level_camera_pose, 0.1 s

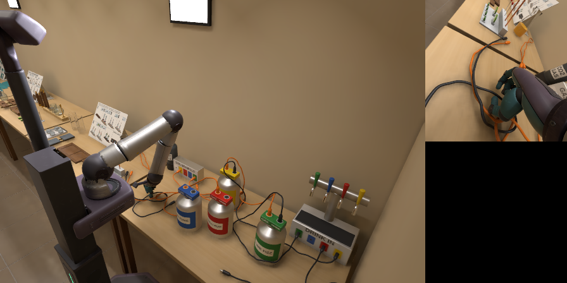R -356 1000 1133, 0 100 0, -54 0 84, 9, tips 17 30 107, 18 64 108, 6 44 74, -10 40 66, -22 39 60. Base. Camera 1809, 1 49 87, 100 -1 0
R411750533500600500446500584009t500500500i500500500m500500500r500500500l500500500 B500500500

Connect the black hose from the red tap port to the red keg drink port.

R410753533500600500446500584009
